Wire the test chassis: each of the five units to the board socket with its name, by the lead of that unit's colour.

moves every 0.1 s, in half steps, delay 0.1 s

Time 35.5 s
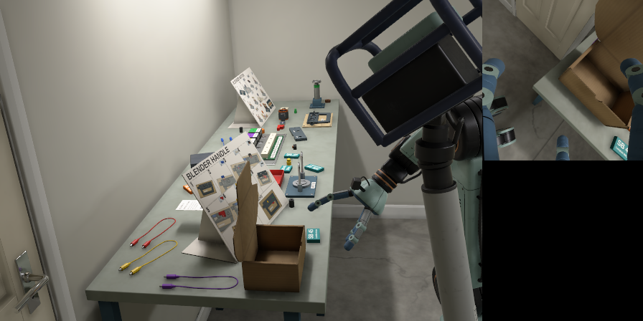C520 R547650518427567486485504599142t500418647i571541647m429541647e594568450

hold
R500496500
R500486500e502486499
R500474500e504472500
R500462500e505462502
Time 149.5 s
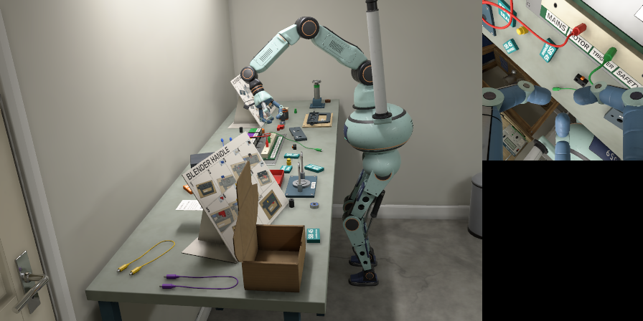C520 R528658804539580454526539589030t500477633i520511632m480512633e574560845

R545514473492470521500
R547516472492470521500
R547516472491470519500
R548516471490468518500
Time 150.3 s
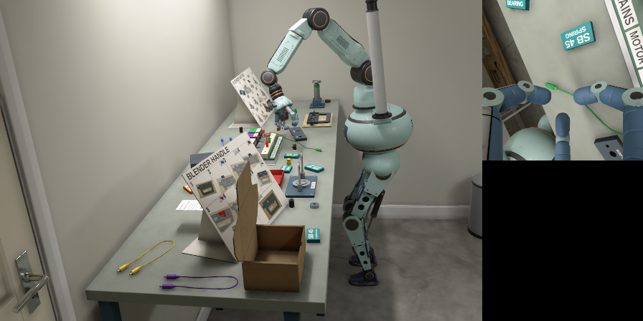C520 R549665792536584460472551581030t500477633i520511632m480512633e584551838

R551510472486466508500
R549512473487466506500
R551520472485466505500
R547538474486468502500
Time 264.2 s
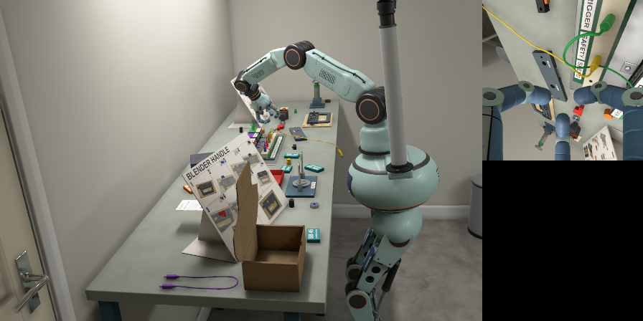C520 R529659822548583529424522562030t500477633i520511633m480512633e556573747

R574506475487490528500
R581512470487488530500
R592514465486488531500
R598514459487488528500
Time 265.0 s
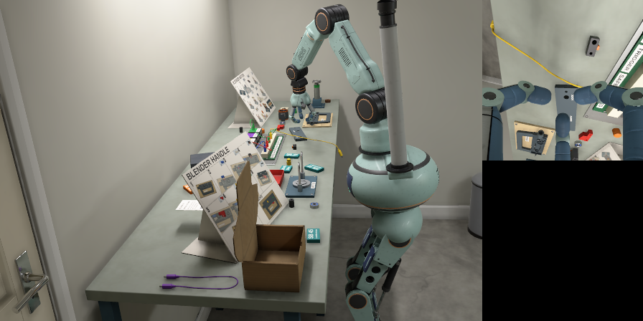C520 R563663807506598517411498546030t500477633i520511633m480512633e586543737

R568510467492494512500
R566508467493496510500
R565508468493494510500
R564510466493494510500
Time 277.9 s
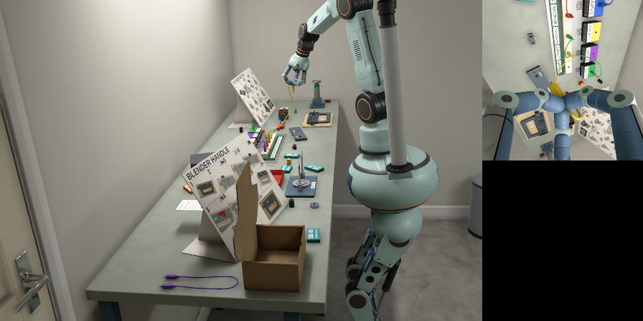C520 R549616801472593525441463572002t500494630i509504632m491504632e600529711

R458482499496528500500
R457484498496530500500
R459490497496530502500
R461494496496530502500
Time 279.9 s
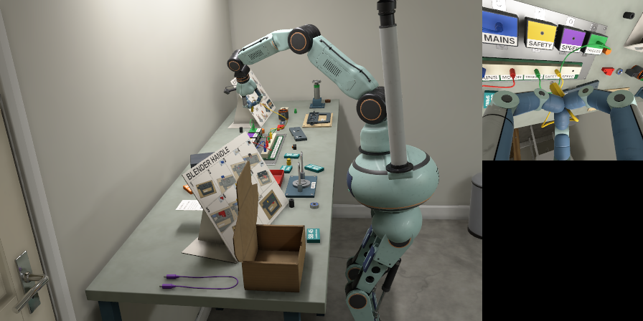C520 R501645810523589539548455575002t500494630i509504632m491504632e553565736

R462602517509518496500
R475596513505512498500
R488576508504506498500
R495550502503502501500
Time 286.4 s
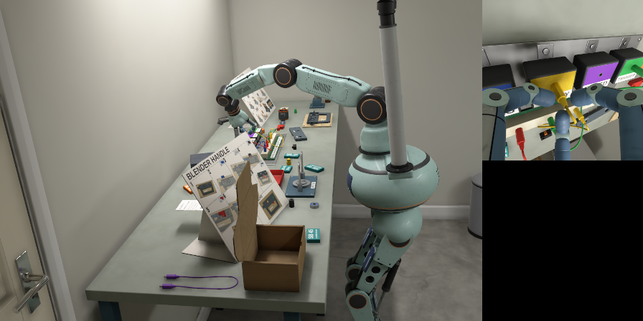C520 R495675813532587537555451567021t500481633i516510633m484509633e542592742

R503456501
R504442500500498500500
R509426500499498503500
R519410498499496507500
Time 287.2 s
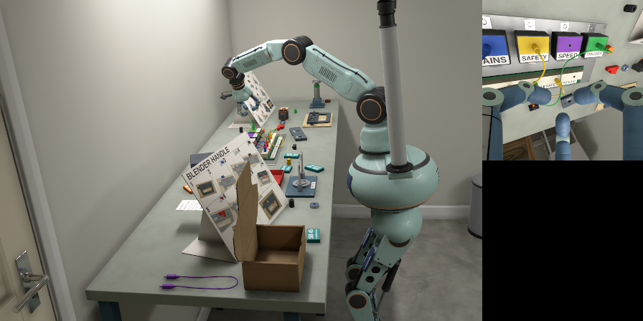C520 R502641813520590538555458572030t500477633i520511633m480512633e558561736

R559408495497484521500
R566408496497482523500
R572414493499482522500
R576424494500480524500
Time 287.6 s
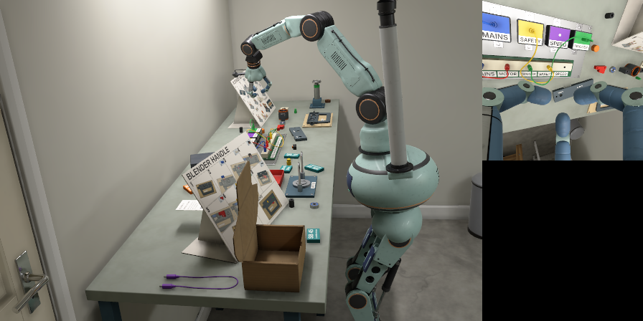C520 R513624812503593538552466579030t500477633i520511633m480512633e572546729

R578440493500480524500
R573464491500482520500
R567480492503486516500
R548496494502490510500
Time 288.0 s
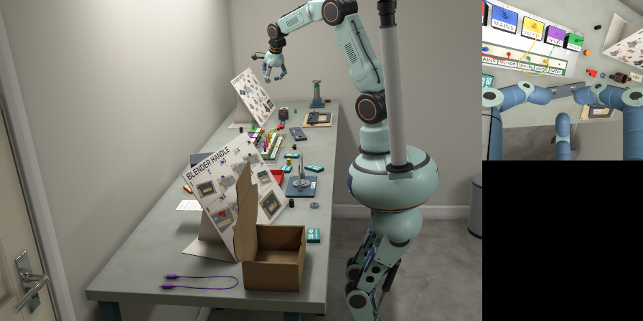C520 R530610810480590537544474586030t500477633i520511633m480512633e593532716

R531502495501492506500
R514504498
R504502500500500500500
hold
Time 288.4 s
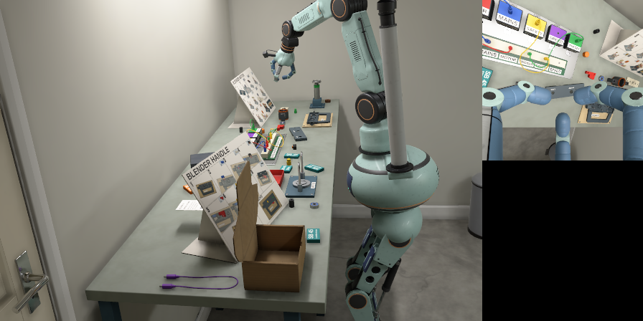C520 R536610809474589537541476588030t500477633i520511633m480512633e596531714

hold
hold
hold
B500502500
B499504500
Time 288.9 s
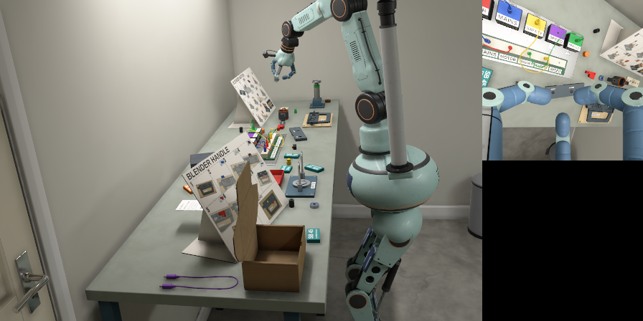C520 R536610809474589537542475588030t500477633i520511633m480512633e596531714

B499505500
B499506500
B499507500
B499508500
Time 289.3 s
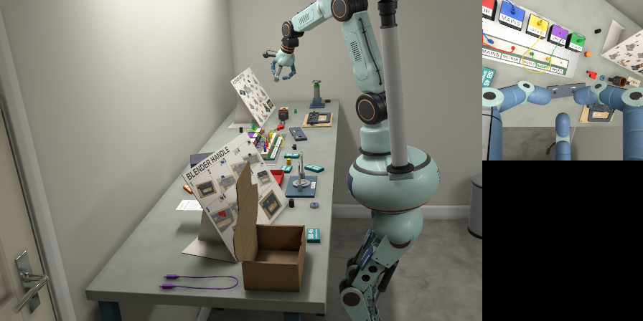C520 R536610806474589537542475588030t500477633i520511633m480512633e596531712

B498510500
B498512500
B498513500
R499500498 B498514500
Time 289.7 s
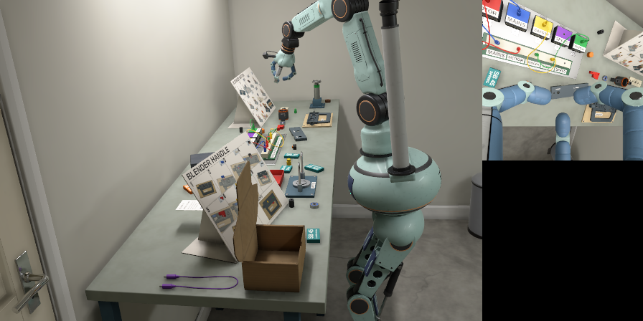C520 R536610802474589537542475588030t500477633i520511633m480512633e596531707

B498515500
B497516500
B497518500
B497519501
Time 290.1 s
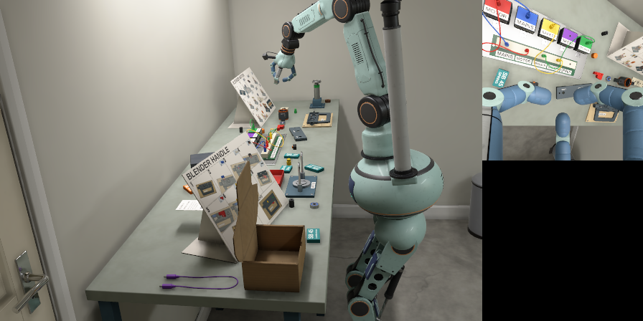C520 R535611794474589537542475588030t500477633i520511633m480512633e595531699

B497520501
B497521500
B497523500
B496524500
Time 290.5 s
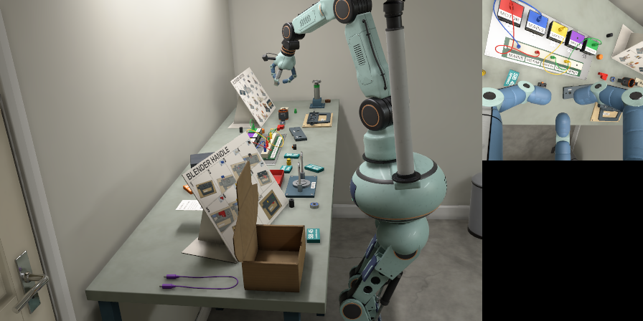C520 R534611786474589537542475588030t500477633i520511633m480512633e595531692

B496525500
B496526500
B496527500
B495528500
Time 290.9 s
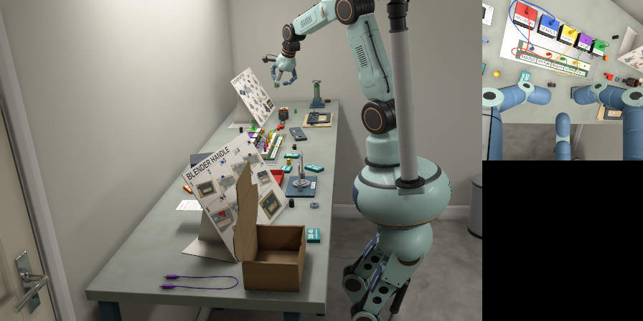C520 R534611773474589537542475588030t500477633i520511633m480512633e594531678

B495529500
B495530501
B495531501
B495532500
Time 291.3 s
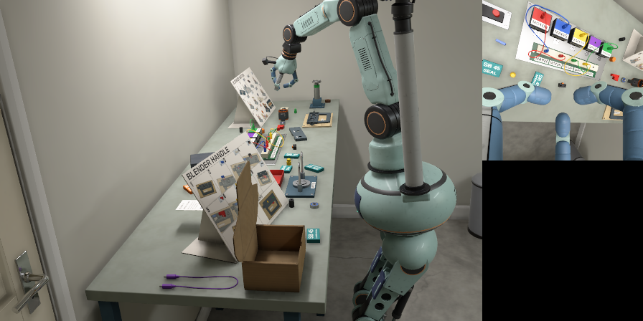C520 R533611760474589537541475588030t500477633i520511633m480512633e593531665

B495533500
B495534500
B495534500
B494535500
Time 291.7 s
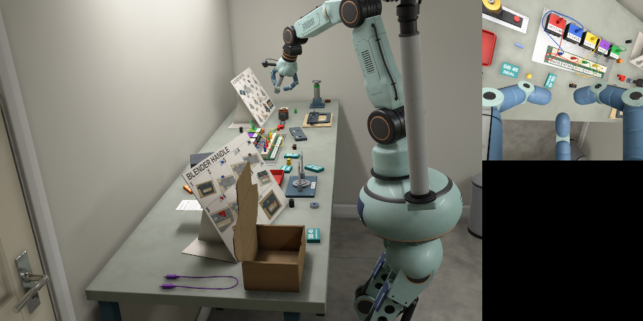C520 R532611745474589537541475588030t500477633i520511633m480512633e592531651

B494536501
B494536501
B494537500
B494538500
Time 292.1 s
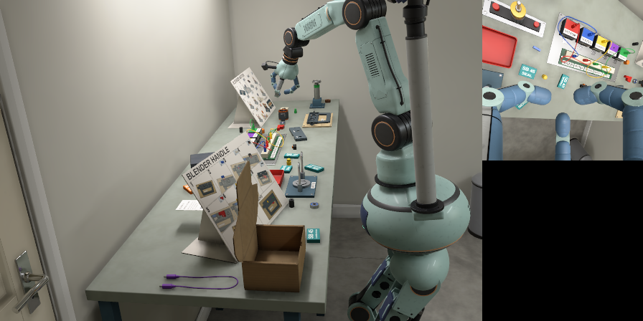C520 R531611731474589537541475588030t500477633i520511633m480512633e592531639

B494538500
B494539500
B494539500
B494539501
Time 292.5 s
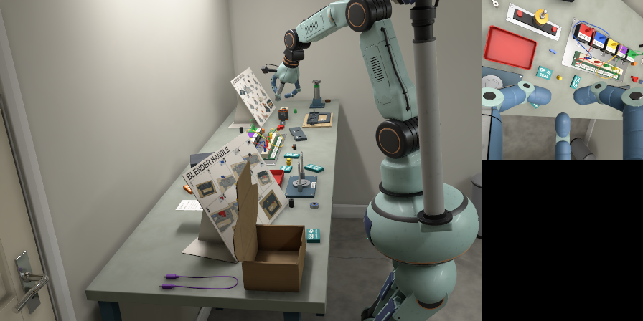C520 R530610712474589537541475588030t500477633i520511633m480512633e591531618

B494540501
B494541500
B494540500
B493541500
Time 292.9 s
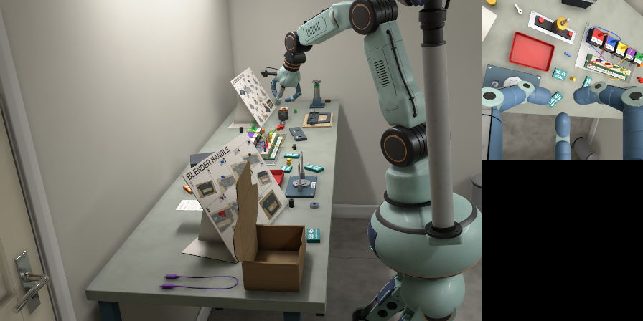C520 R529611694474589537541475588030t500477633i520511633m480512633e589531600

B493541501
B493541501
B494541500
B494541500
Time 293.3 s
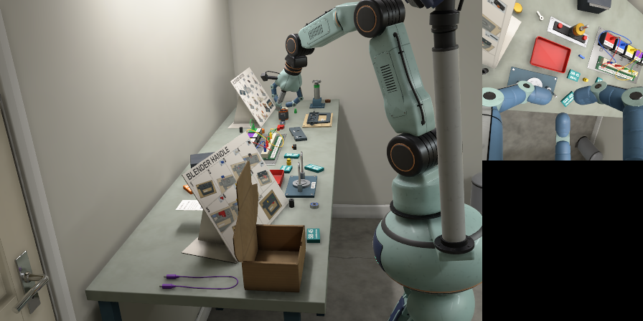C520 R528611678474589537541475588030t500477633i520511633m480512633e589531586

B493541500
B493542500
B493542500
B494542501
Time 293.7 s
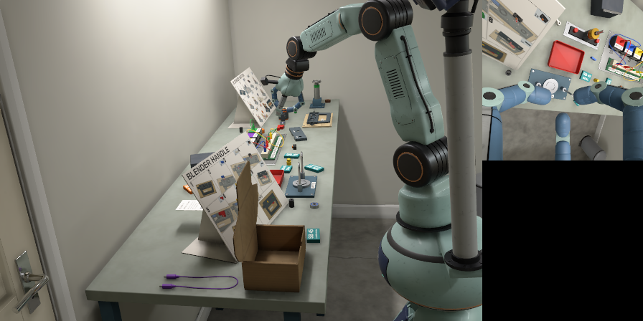C520 R527611660474589537541475588030t500477633i520511633m480512633e588531568

B494542501
B494541500
B493541500
B493540500
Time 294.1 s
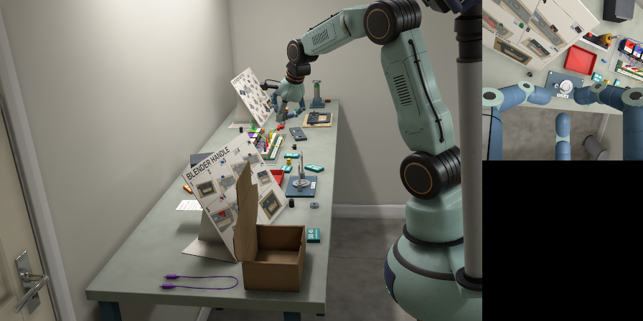C520 R526611642474589537541475588030t500477633i520511633m480512633e587531550

B493540500
B494540501
B494540501
B494539500
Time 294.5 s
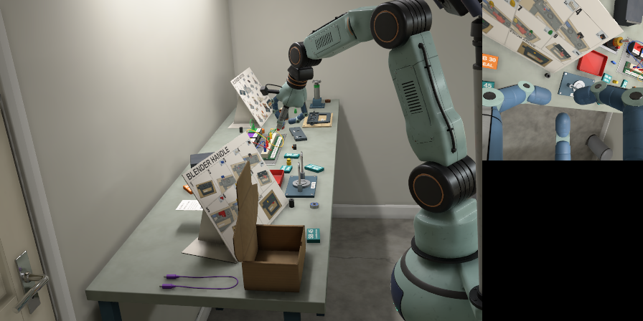C520 R525611622474589537541475588030t500477633i520511633m480512633e586531527

B494539500
B494538500
B494538500
B494536500
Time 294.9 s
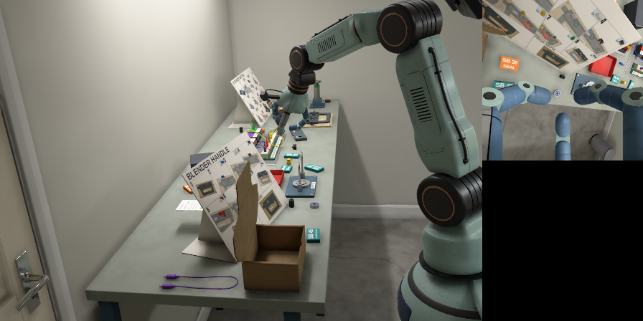C520 R524611607474589537541475588030t500477633i520511633m480512633e585531515

B494537501
B494536501
B495535500
B495533500
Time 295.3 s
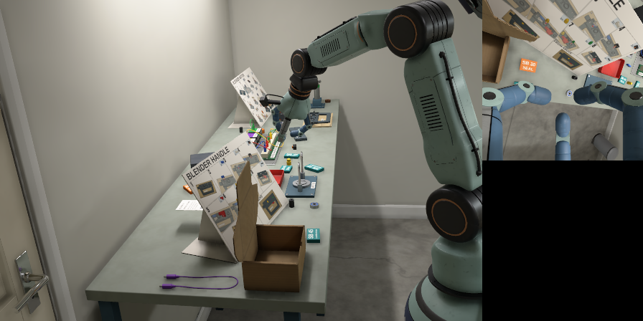C520 R523611591474589537541475588030t500477633i520511633m480512633e585531498

B495534500
B495533500
B495531500
B495531501
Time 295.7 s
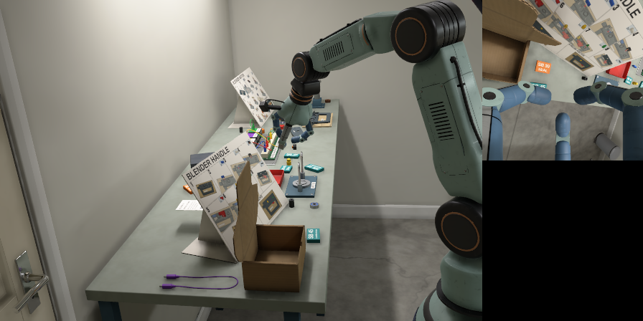C520 R523610576474589537541475588030t500477633i520511633m480512633e584531484

B495530501
B495529500
B496528500
B496527500
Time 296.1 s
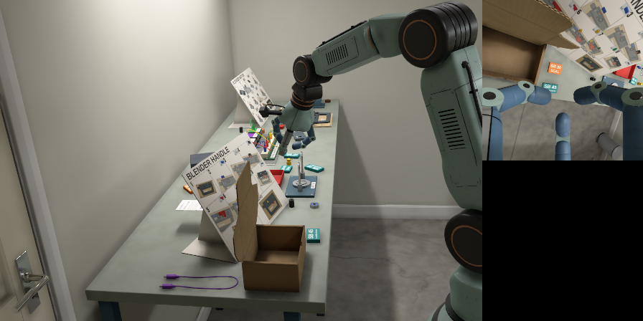C520 R522610563474589537540475588030t500477633i520511633m480512633e583531471

B496526500
B496525500
B496524500
B496523500
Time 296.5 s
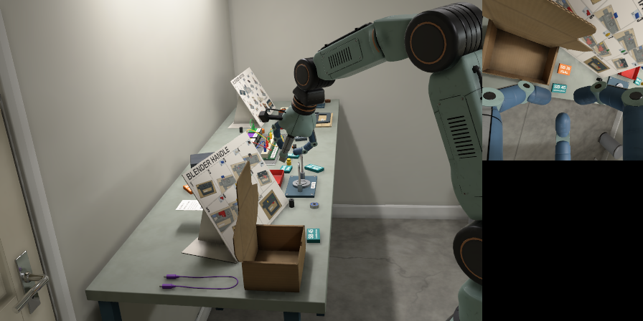C520 R522611552474589537540475588030t500477633i520511633m480512633e583531459

B497521500
B497520501
B497519501
B497518500
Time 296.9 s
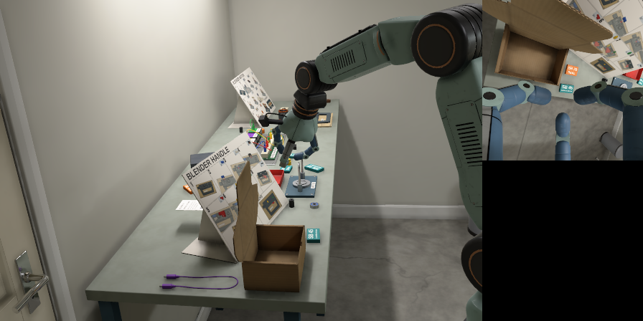C520 R521611542474589537540475588030t500477633i520511633m480512633e582531448

B497517500
B497515500
B498513500
B498512500
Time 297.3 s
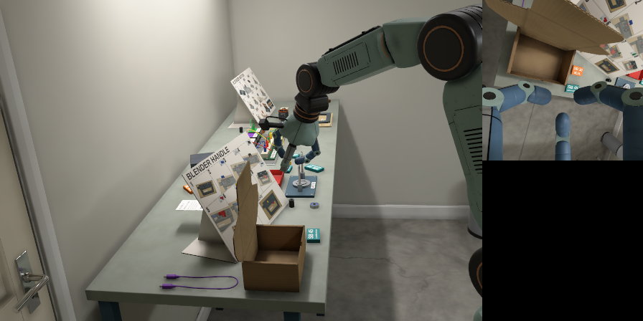C520 R521610535474589537540475588030t500477633i520511633m480512633e582531441

B499511500
B499510500
B499509500
B498508500
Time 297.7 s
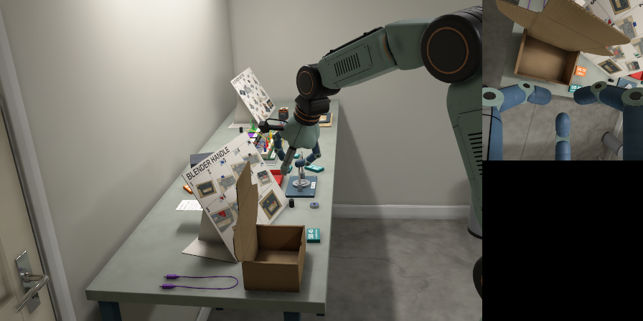C520 R520611531474589537540475588030t500477633i520511633m480512633e582531437

B499506500
B499505500
hold
B500502500
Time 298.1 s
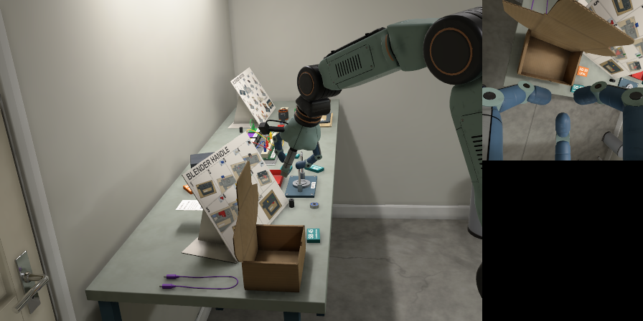C520 R520611528474589537540475588030t500477633i520511633m480512633e582531434

hold
B506500500
B514500500
B523500500
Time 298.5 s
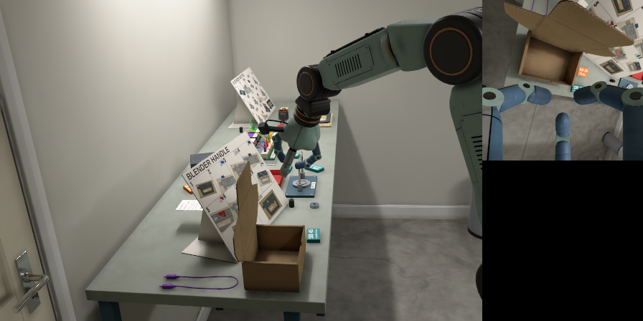C520 R520610528473589537540475588030t500477633i520511633m480512633e581531434

B532500500
B541500500
B548501500
B554501500
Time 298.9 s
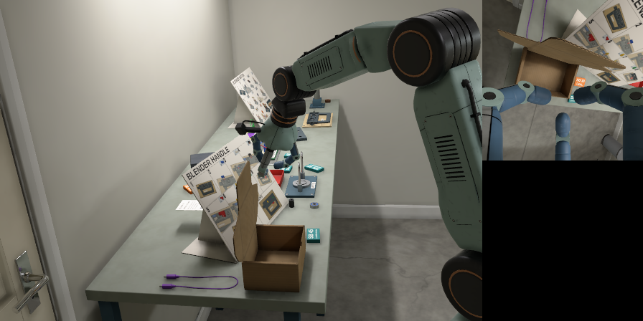C520 R505610531473589537540475588030t500477633i520511633m480512633e568531437

B560501500
B564500500
B566500500
B568501500
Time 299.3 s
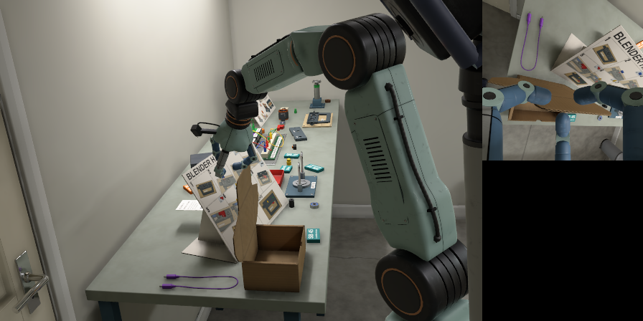C520 R478611536474589537540475588030t500477633i520511633m480512633e543531441

B570501500
B571501500
B568500500
B566500500
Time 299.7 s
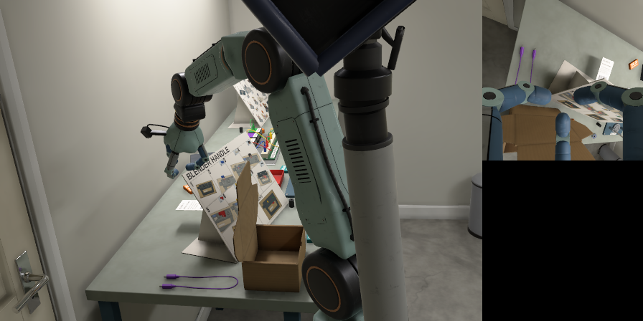C520 R448611542474589537540475588030t500477633i520511633m480512633e514531447

B561500500
B556501500
B551501500
B545501500
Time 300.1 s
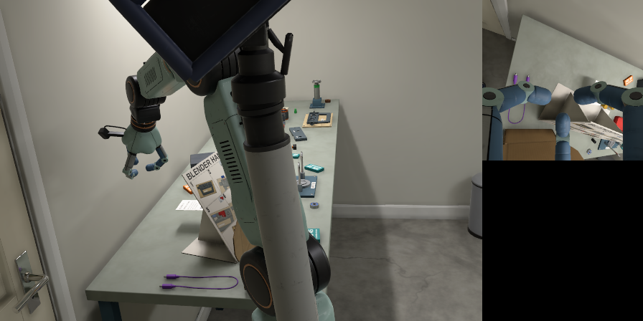C520 R420611547474589537540475588030t500477633i520511633m480512633e482531453

B538500500
B530500500
B520500500
B511500500
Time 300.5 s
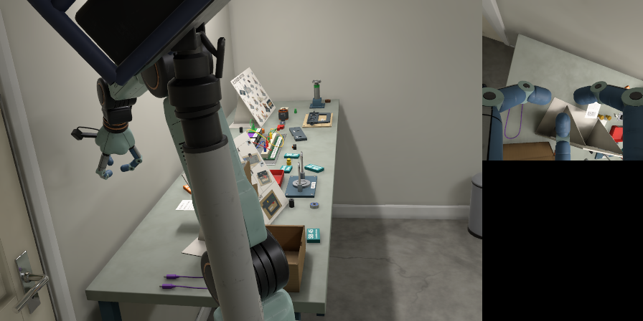C520 R407611550474589537540475588030t500477633i520511633m480512633e470531455

hold
hold
hold
hold
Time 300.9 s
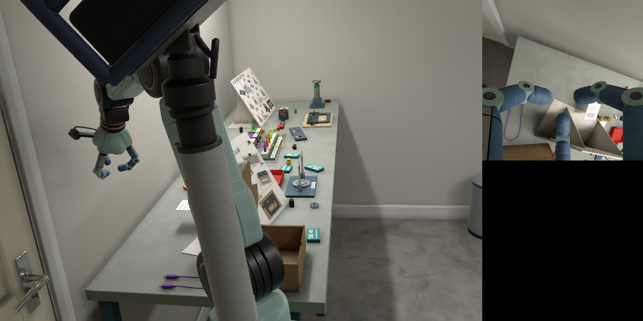C520 R407610550474589537540475588030t500477633i520511633m480512633e468531456

hold
R510506498501498502500
R522512494502496504500
R533524491503494507500
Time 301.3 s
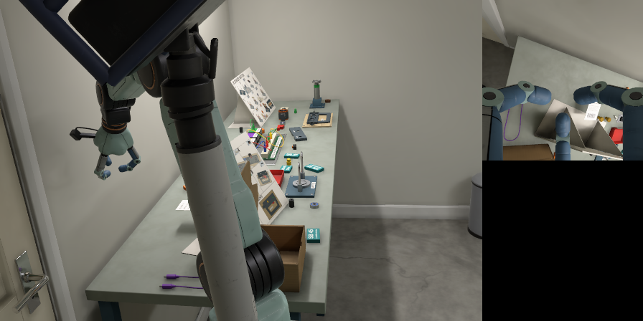C520 R408611550472589537540475588030t500477633i520511633m480512633e468530456

R542536490503492507500
R543546489503490507500
R539554489503492507500
R534558489502494505500
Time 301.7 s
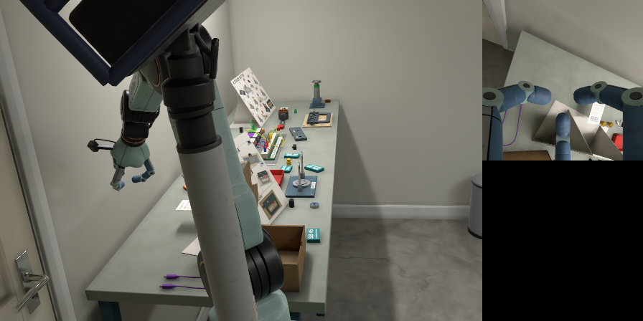C520 R416620547465586537535475590030t500477633i520511633m480512633e472529453

R531558490502494504500
R526556490503494501500
R523554492503496501500
R519550493503496501500
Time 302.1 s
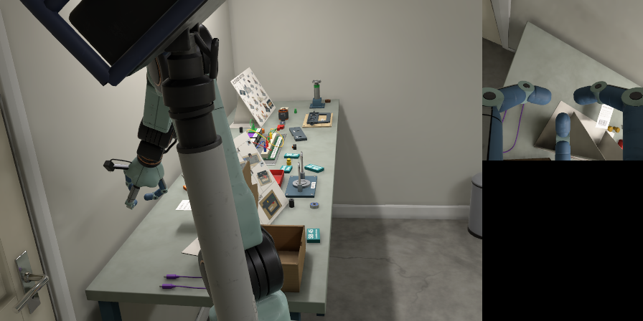C520 R422632545461584537532475591030t500477633i520511633m480512633e472529454

R517548494
R516544493501498502500
R515542493503498501500
R515542493502496499500
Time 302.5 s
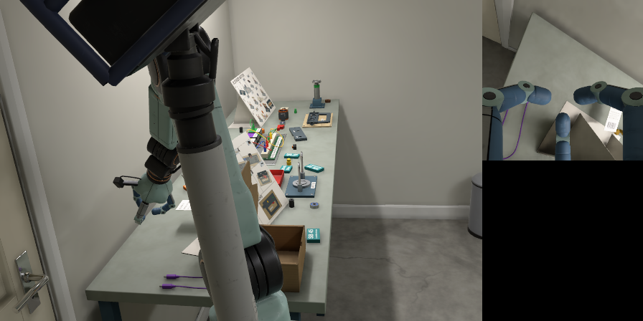C520 R425642543459583538531474591030t500477633i520511633m480512633e471530458

R511540495
R511540495501498502500
R511538495503498501500
R513540494
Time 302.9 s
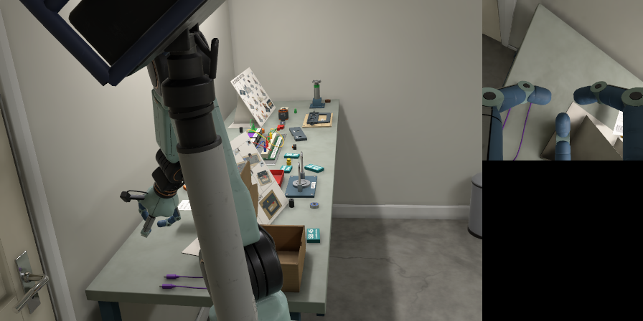C520 R428652542458583538529473592030t500477633i520511633m480512633e469533465

R511542495500498500500
R511544495500498500500
R511546495503498501500
R511552495503496501500
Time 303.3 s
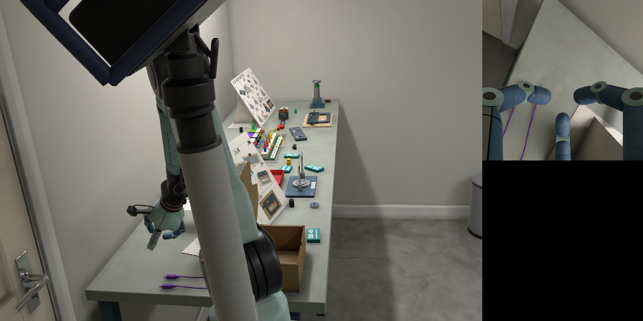C520 R430661541457582538528472592030t500477633i520511633m480512633e468536472

R513558494
R511562495
R509564496502498499500
R507558497
